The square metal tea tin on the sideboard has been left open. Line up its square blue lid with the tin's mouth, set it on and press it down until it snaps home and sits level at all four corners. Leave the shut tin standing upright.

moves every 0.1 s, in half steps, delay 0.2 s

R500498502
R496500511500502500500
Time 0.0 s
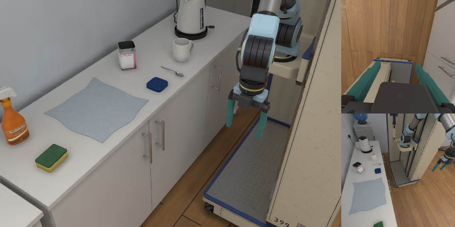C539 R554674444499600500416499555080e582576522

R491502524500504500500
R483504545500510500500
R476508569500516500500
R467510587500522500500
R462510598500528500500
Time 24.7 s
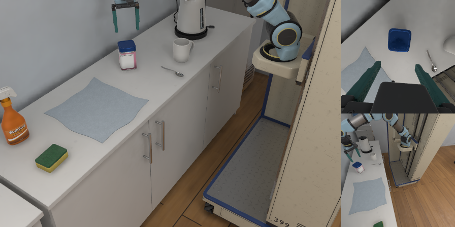C539 R457681613500600500596500527080e535592577

done
